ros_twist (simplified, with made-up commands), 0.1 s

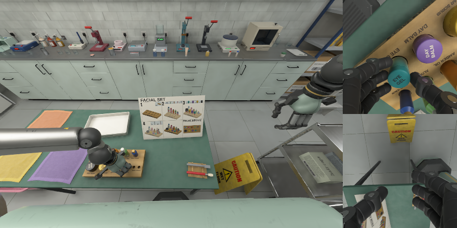R 410 -468 356, 1 0 -100, -100 -1 -1, 36, tips 0 -28 145, 23 26 146, 0 26 146, -23 26 146. L 325 257 78, 10 -3 -99, 70 71 5, 30, tips 0 23 145, 23 -20 146, 0 -25 147, -23 -20 146. Base. Camera 131 -2 743, 64 -2 -77, -2 -100 0

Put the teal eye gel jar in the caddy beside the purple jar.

right_twist: {linear: {x: 0.000, y: 0.000, z: 0.000}, angular: {x: 0.00, y: 0.00, z: 0.00}}
right_gripper: {position: 0.036}
right_thumb: {thumb_x: 0.000, thumb_y: 0.000, thumb_z: 0.000}
right_index: {index_x: 0.000, index_y: 0.000, index_z: 0.000}
right_middle: {middle_x: 0.000, middle_y: 0.000, middle_z: 0.000}
right_ring: {ring_x: 0.000, ring_y: 0.000, ring_z: 0.000}
left_twist: {linear: {x: -0.001, y: -0.001, z: -0.016}, angular: {x: 0.00, y: 0.00, z: 0.00}}
left_gripper: {position: 0.015}
left_thumb: {thumb_x: 0.000, thumb_y: 0.000, thumb_z: 0.000}
left_index: {index_x: 0.000, index_y: 0.000, index_z: 0.000}
left_middle: {middle_x: 0.000, middle_y: 0.000, middle_z: 0.000}
left_ring: {ring_x: 0.000, ring_y: 0.000, ring_z: 0.000}
cmd_vel: {linear: {x: 0.000, y: 0.000}, angular: {z: 0.00}}
